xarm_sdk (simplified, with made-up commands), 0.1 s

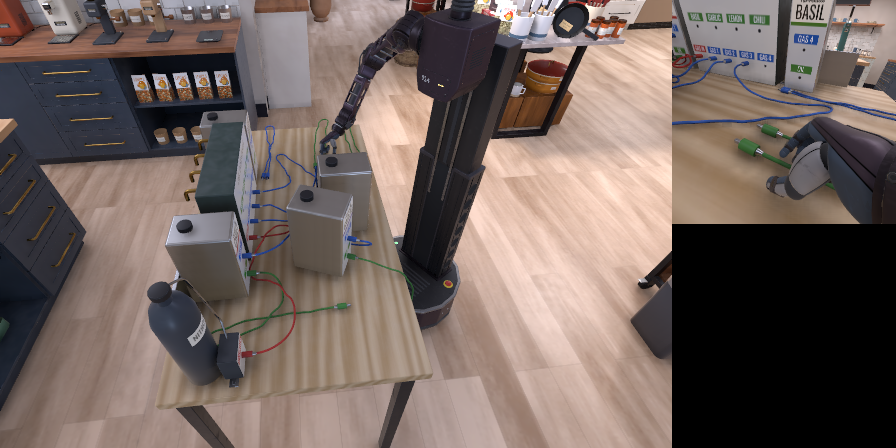R 248 -391 879, 32 48 -82, 85 -53 3, 16, tips 11 19 105, 13 59 105, 6 36 63, -9 34 55, -18 33 50. Base. Camera 1078 677 1830, -44 -54 -71, -77 64 0
arm.set_servo_cartesian([248.2, -391.3, 879.2, 178.2, -35.2, 59.0])
arm.set_gripper_position(173)
arm.move_thumb(11.3, 18.8, 104.7)
arm.move_index(12.7, 59.3, 105.0)
arm.move_middle(5.6, 36.2, 62.6)
arm.move_ring(-8.7, 33.7, 55.3)
arm.move_little(-18.3, 32.8, 50.0)
base.move(0.0, 0.0, 0.0)

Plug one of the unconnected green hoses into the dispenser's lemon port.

arm.set_servo_cartesian([263.6, -398.7, 892.9, 178.2, -36.9, 58.1])
arm.set_gripper_position(167)
arm.move_thumb(12.3, 19.8, 104.7)
arm.move_index(12.8, 59.5, 104.8)
arm.move_middle(5.5, 36.3, 62.8)
arm.move_little(-17.8, 32.8, 50.6)
